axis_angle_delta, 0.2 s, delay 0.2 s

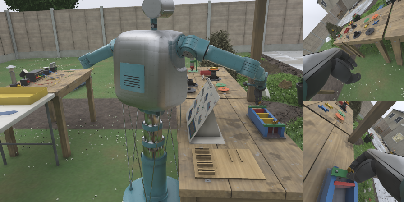R 533 -457 97, 1 1 -100, 99 16 1, 10, tips 16 33 124, 21 57 126, 4 58 125. L 302 479 268, -1 1 -100, -100 0 1, 24, tips 15 -27 124, 21 -66 125, 4 -66 125. Base. Camera -1071 -901 655, 72 61 -32, 63 -77 -4

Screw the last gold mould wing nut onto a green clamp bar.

right position: 0.0 0.0 -0.7; rotation: -0.79 -0.28 0.55 0.1; gripper: 0.0; thumb: 0.0 1.0 -0.3; index: 0.0 -0.7 -0.2; middle: 0.0 -0.4 -0.2
left position: 0.0 0.0 0.0; gripper: 2.5; thumb: 0.0 0.0 0.0; index: 0.0 0.0 0.0; middle: 0.0 0.0 0.0
base: 0.0 0.0 0.0
